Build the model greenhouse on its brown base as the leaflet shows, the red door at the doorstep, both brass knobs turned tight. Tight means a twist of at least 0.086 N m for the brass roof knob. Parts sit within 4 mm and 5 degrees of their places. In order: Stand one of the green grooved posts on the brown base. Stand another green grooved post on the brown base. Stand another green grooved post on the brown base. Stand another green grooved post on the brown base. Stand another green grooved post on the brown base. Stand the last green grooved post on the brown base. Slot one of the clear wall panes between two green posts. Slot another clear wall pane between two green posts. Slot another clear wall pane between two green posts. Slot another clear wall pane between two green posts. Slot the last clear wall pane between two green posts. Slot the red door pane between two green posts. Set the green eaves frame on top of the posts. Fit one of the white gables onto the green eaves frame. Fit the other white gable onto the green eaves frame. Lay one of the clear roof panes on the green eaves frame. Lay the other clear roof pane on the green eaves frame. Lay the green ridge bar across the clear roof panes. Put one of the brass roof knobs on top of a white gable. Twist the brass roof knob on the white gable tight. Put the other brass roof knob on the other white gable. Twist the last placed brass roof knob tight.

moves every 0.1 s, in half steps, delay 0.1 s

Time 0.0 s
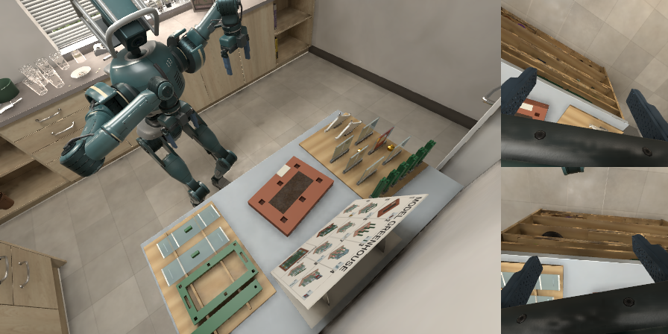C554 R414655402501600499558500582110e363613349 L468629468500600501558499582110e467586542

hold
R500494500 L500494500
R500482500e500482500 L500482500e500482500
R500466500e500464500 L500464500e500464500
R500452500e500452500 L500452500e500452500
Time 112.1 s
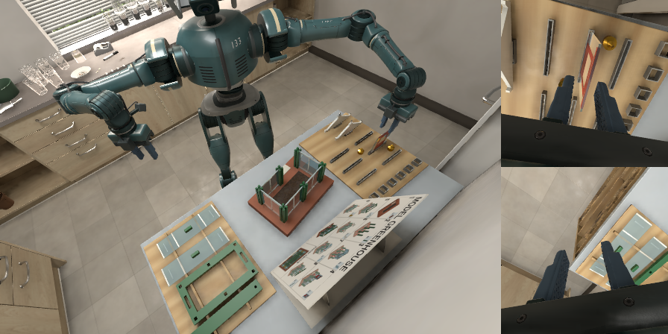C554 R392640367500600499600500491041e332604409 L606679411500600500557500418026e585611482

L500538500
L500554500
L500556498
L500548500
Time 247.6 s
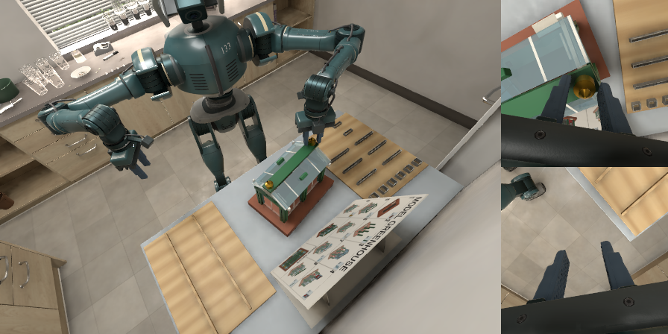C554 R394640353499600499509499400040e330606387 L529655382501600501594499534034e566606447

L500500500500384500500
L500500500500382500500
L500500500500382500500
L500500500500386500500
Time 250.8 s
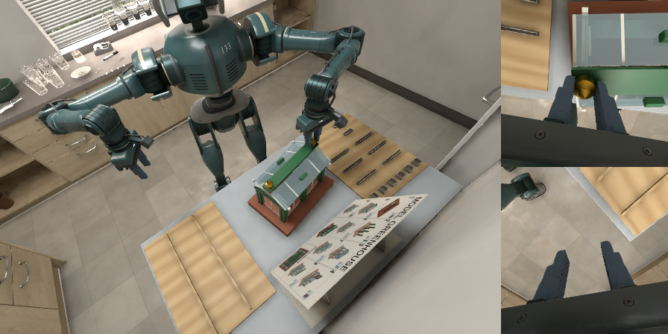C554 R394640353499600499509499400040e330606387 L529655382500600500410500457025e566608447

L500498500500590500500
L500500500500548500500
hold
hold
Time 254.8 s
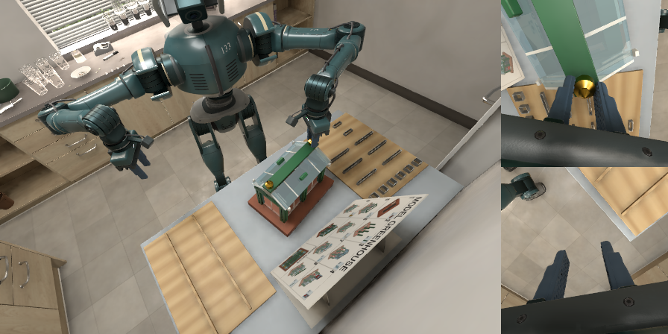C554 R394640353499600499509499400040e330606387 L529655382500600500487500599025e566605448

L500500500500616500500
L500500500500618500500e500500500
L500500500500616500500
L500500500500618500500
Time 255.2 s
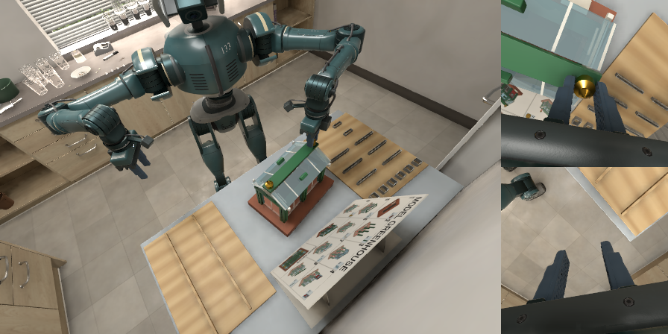C554 R394640353499600499509499400040e330606387 L529655382500600500565500576024e566606448

L500500500500616500500
L500500500498616500500e500500500
L500500500498618500500
L500500500500616500500
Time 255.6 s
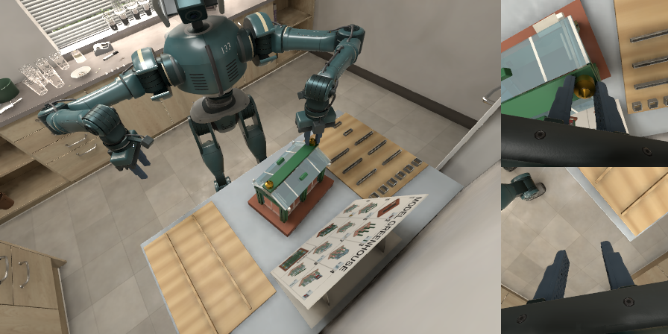C554 R394640353499600499509499400040e330606387 L529655382500600500600500502024e566607448

L500500500500616498500e500502500
L500500500500616498500
L500500500500616500500
L500500500500616500500e500500500
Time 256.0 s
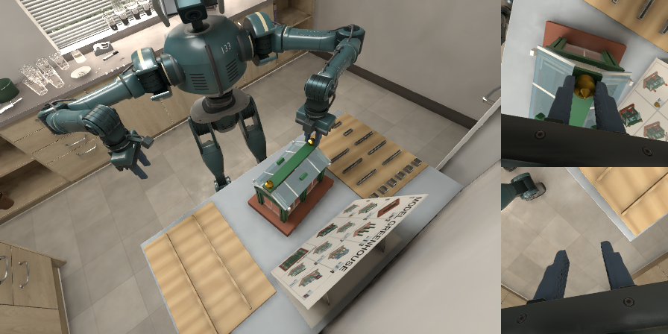C554 R394640353499600499509499400040e330606387 L529655382500600500560500420024e566607447

L500500500500616500500
L500500500500616500500
L500498500500618500500e500500500
L500498500500616500500
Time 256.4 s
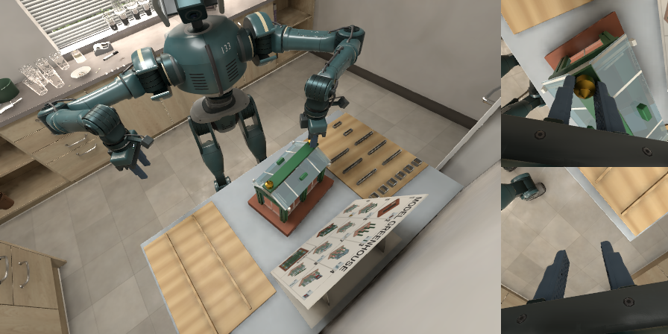C554 R394640353499600499509499400040e330606387 L529655382500600500492500400024e566608447

L500498500498616500500
L500500500498616500500e500498502
L500500500500618500500
L500498500500616500500
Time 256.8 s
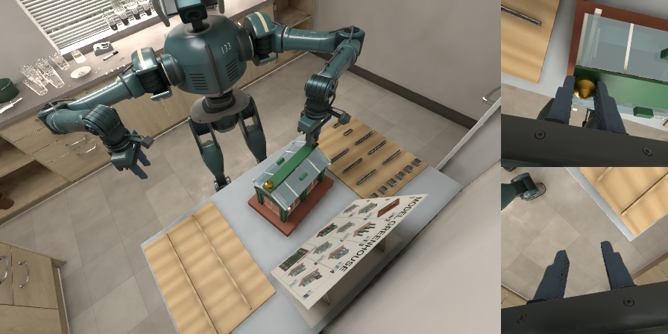C554 R394640353499600499509499400040e330607387 L529656382500600500415500448024e566608448

L500498500500616500500
L500498500500592500500
L498500500500548500500
hold
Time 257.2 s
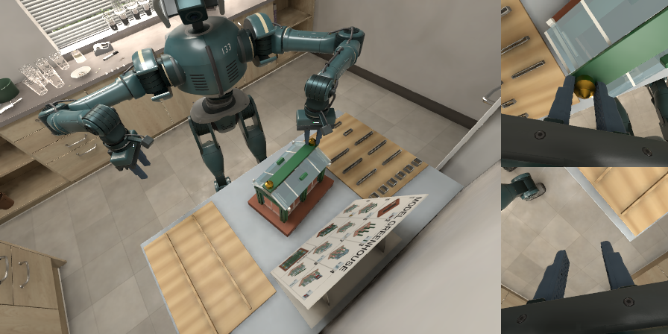C554 R394640353499600499509499400040e330606387 L529655382500600500401500516024e566609447

hold
L500498500500500500510
L500498500500500500509
hold
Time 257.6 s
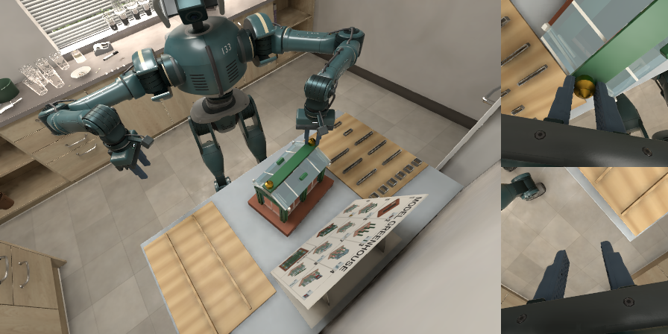C554 R394640353499600499509499400040e330606387 L529655382500600500402500518029e566609447

hold
L500500500500492500500e500494500
L500500500500454500500e500494500
L500500500500412500500
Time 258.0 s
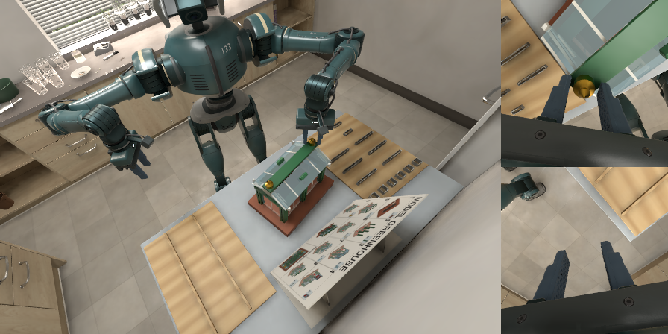C554 R394640353499600499509499400040e330606387 L529655382500600500401500516033e566608447

L500502502500388500500
L502500500500384500500e500494502
L500500500500384500500
L500500500500384500500
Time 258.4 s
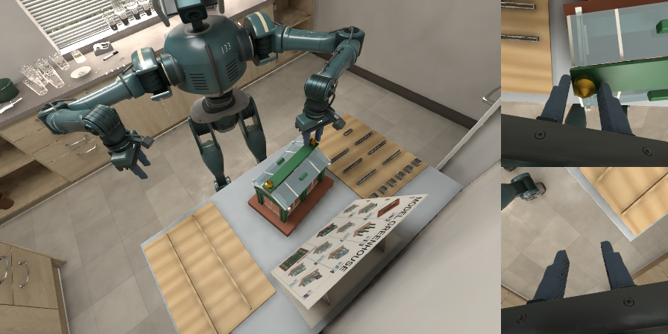C554 R394640353499600499509499400040e330606387 L529655382500600500421500439033e566607447

L500500500500384500500
L500500500500384500500e500496500
L500500500500382500500
L500500500500386500500
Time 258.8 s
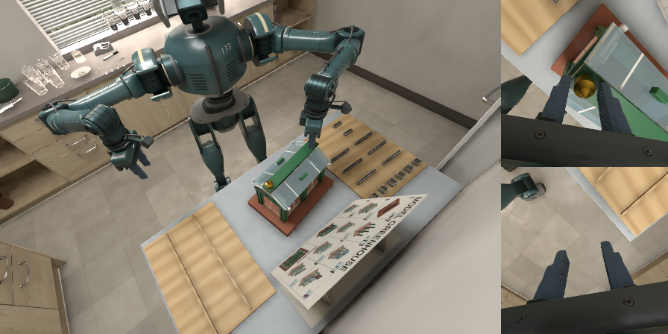C554 R394640353499600499509499400040e330606387 L529655382500600500482500402033e566607447

L500500500500384500500
L500500500500384500500e500492502
L500500500500386500500
L500500500500384500500
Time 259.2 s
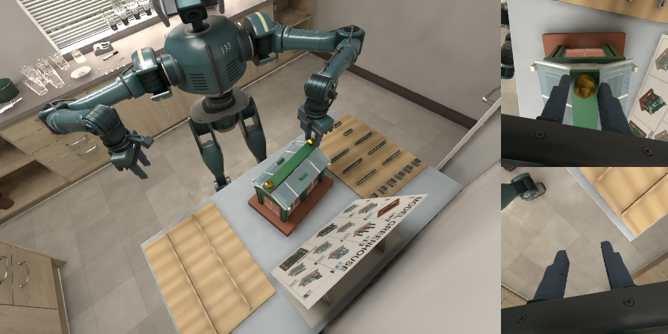C554 R394640353499600499509499400040e330606387 L529655382500600500561500421033e566607448

L500500500500384500500
L500500500500384500500
L500500500500384500500e500494500
L500500500500384500500
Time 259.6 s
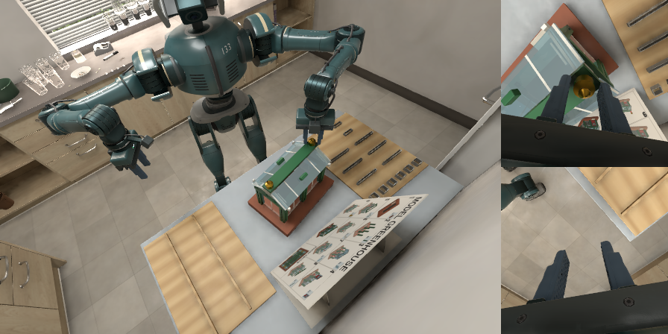C554 R394640353499600499509499400040e330606387 L529655382501600500600499502033e566606448

L500500500500384500500
L500502500500384500500
L500500500500386500500e500492502
L500500500500384500500
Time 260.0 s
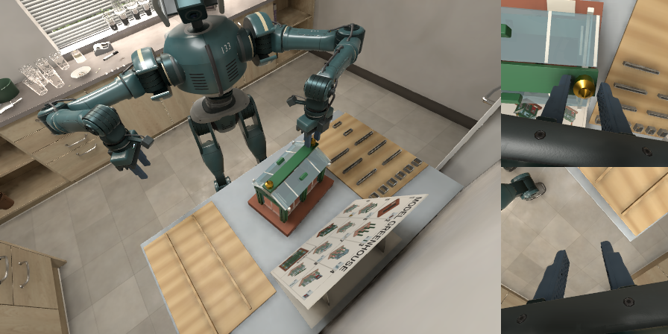C554 R394640353499600499509499400040e330606387 L529655382501600500573499568033e566606447

L500498500500384500500
L500498500500398500487
L500500500500474500500
L500500500500556500500
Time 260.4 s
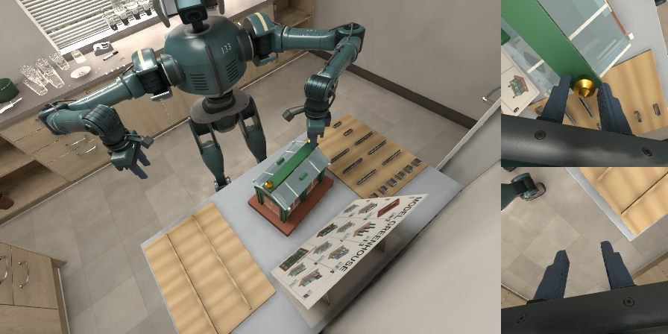C554 R394640353499600499509499400040e330606387 L529655382500600501498499600029e566606447

L500500500500602500500e500500500
L500500500500612500500
L500500500500612500500
L500500500500612500500e500502500
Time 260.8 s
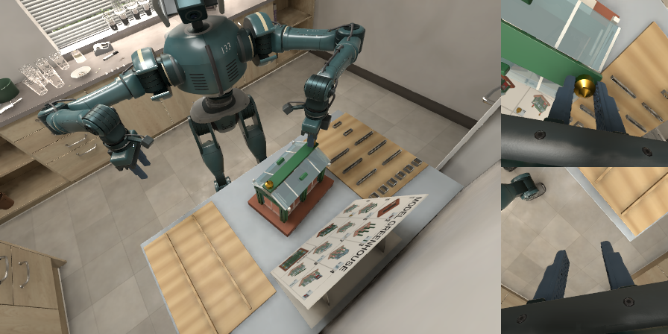C554 R394640353499600499509499400040e330606387 L529655382501600500555499584024e566606447

L500500500500612500500
L500500500500612500500
L500500500500610500500e500500500
L500500500500610500500
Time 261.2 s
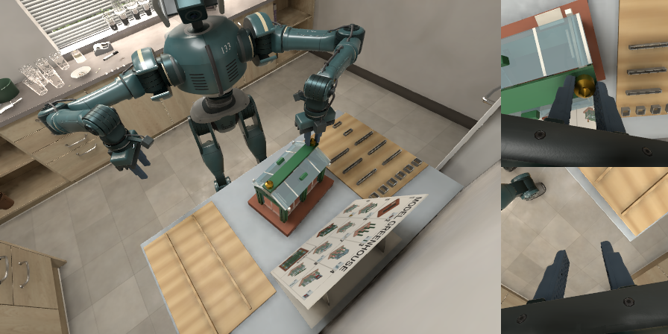C554 R394640353499600499509499400040e330606387 L529655382501600500600499509024e566607447

L500500500500610500500
L500500500500610500500e500502500
L500500500500612500500
L500500500500612500500
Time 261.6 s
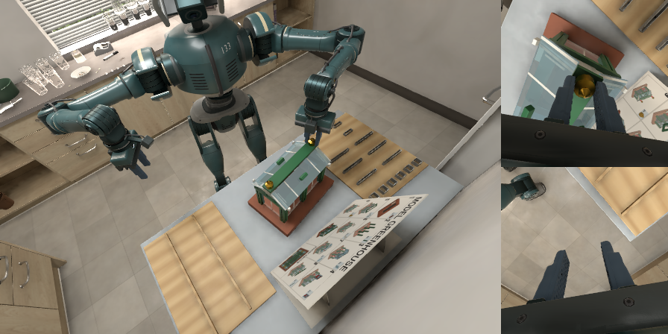C554 R394640353499600499509499400040e330606387 L529655382500600499576499435024e566607448

L500500500502612500500e500500500
L500500500500612500500
L500500500500610500500
L500500500500610500500e500500500
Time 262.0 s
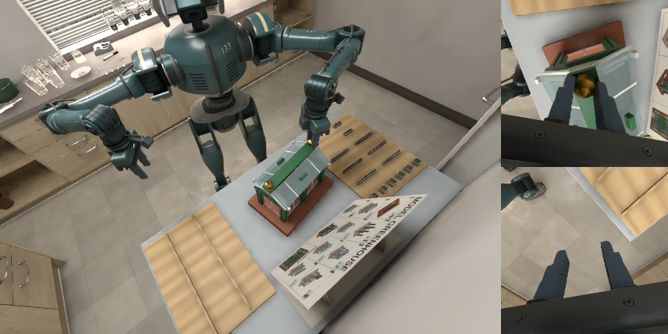C554 R394640353499600499509499400040e330606387 L529655382500600500506500400024e566608448

L500500500500610500500
L500500500500610500500
L500500500500610500500
Re500502500 L500500500500604500500e500496500
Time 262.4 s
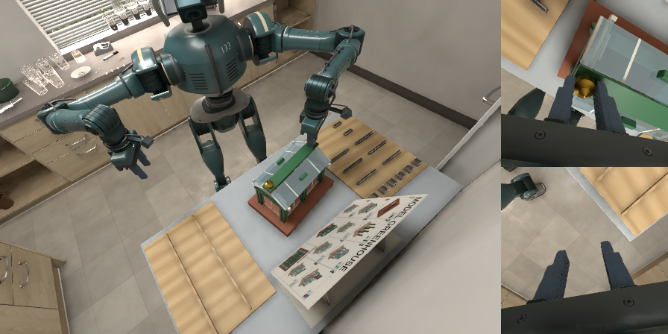C554 R394640353499600499509499400040e330606387 L529655382500600500433500425024e566608447

L500500500500566500500
L500500500500528500500
hold
hold
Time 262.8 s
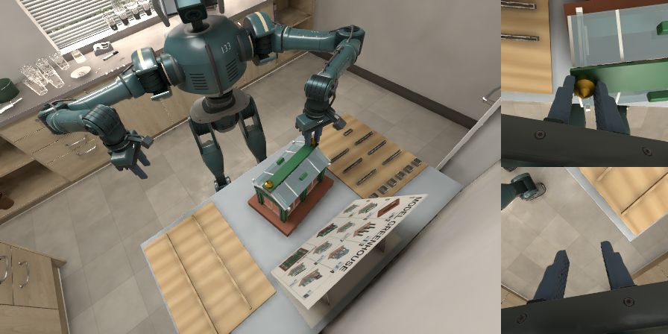C554 R394640353499600499509499400040e330606387 L529655382500600500410500457025e566607447

L500500500500520500500
L500500500500536500500
L500500500500528500500
hold
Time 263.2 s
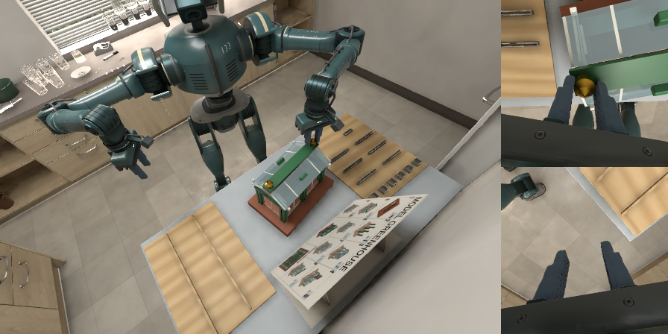C554 R394640353499600499509499400040e330606387 L529655382500600500404500472025e566608447

hold
L500500500500520500500
L500500500500536500500
L500500500500528500500
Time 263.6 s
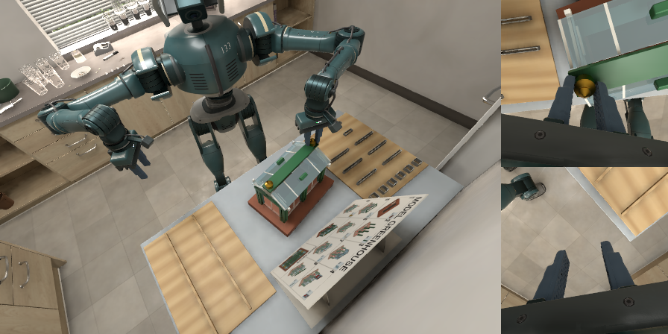C554 R394640353499600499509499400040e330606387 L529655382500600500402500482024e566608447

hold
hold
L500500500500502500514
hold
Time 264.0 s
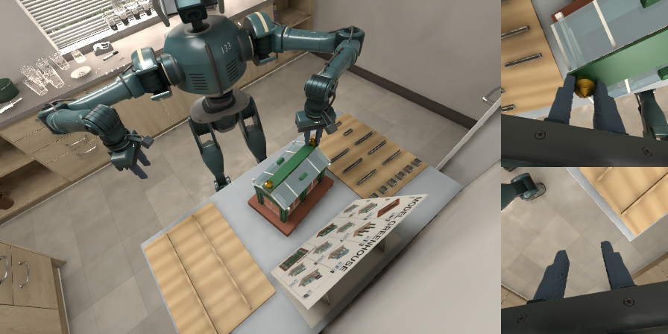C554 R394640353499600499509499400040e330606387 L529655382500600500401500490024e566608447

hold
hold
L500496500
L500480500
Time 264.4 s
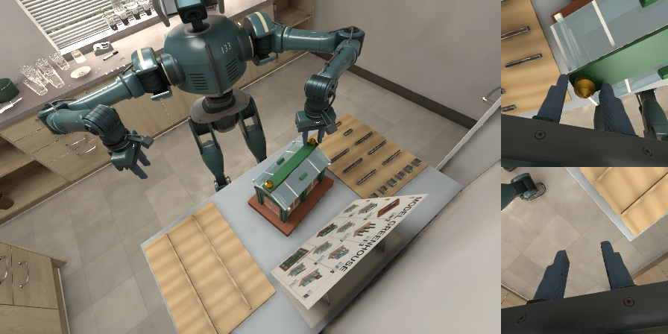C554 R394640353499600499509499400040e330606387 L529655382500600500400500491038e566608447

L500462500500498500500
L496452502500492500500
L491450507500484500500
L483458514500470500500
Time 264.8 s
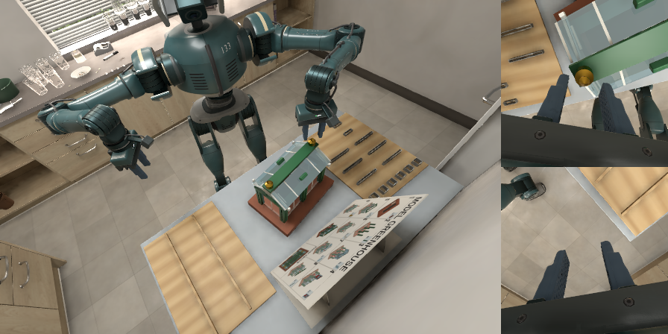C554 R394640353499600499509499400040e330606387 L528646383500600500401500485038e566605447

L476468520500456500500e501478506
L470476525500444500500
L466482527500438500500
L465486529500434500500
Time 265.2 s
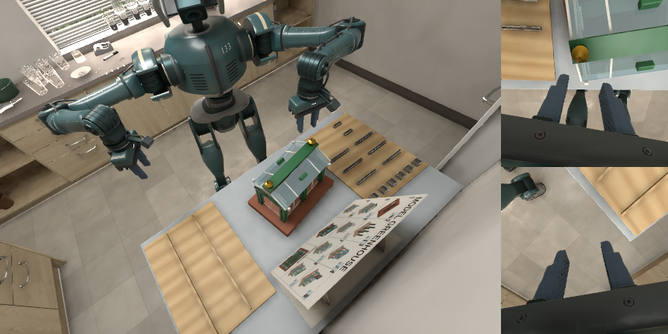C554 R394640353499600499509499400040e330606387 L522641388500600500414500450038e566601448

L463488532500430500500
L461490532500428500500
L461490532500430502500e498482502
L463490530500430502500
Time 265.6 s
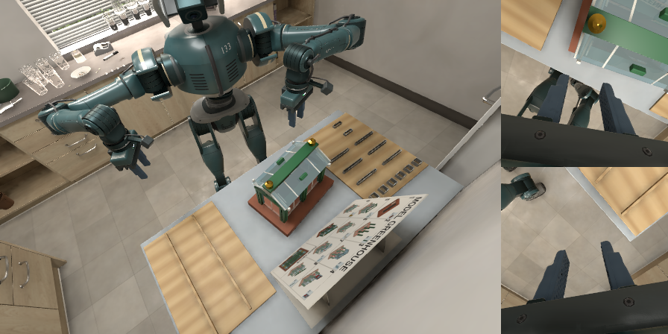C554 R394640353499600499509499400040e330606387 L515639394501600499444500417038e565600448

L463490532500430500500
L461490532502430500500
L463490530500432500500
L466492527500438502500
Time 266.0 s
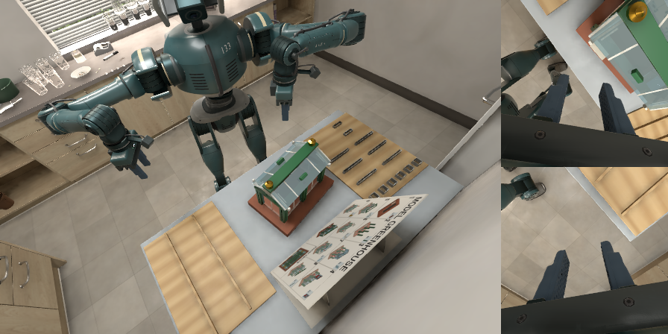C554 R394640353499600499509499400040e330606387 L507636401501600499496499400038e564595447

L474494522500448502500e492478499
L481496516502462500500e496482498
L487496511500474500500
L493498507500488500500
